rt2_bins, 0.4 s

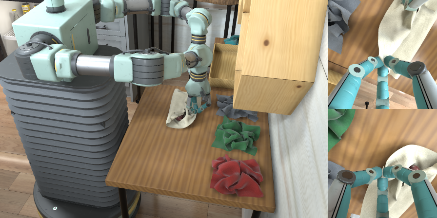R 542 8 58, 3 0 -100, -99 11 -3, 1, tips 0 -8 144, 8 4 143, -7 5 143. L 517 155 112, 3 -26 -97, -50 -84 21, 0, tips 0 12 148, 5 -2 149, -5 -2 149. Base. Camera 618 -999 846, -16 77 -62, 98 20 0

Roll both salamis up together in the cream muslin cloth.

0 115 122 148 127 122 135 246 128 128 128 128 128 128 128 128 128 123 131 131 138 124 128 196 128 128 128 128 128 128 128 128 128 128 128 128
